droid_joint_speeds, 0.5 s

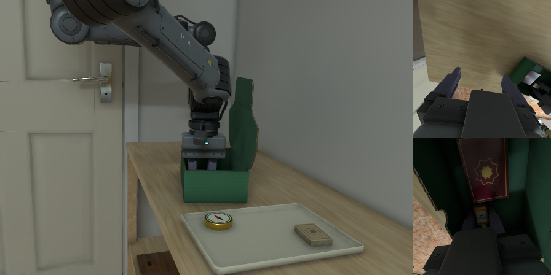R joints 11 12 -43 69 -39 -63 2, 357 -91 15, 0 0 -100, 97 -25 0, 32. L joints 4 0 -5 92 -1 -96 5, 454 211 169, 0 0 -100, 0 -100 0, 94. Torso joints 668. Camera 81 -801 283, 36 91 -20, 93 -36 5

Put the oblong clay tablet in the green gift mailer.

[-0.29, -0.08, 0.62, 0.60, -0.69, -0.50, 0.20, 0.38, 0.00, 0.00, 0.00, 0.00, 0.00, 0.00, 0.00, 0.00, 0.000]
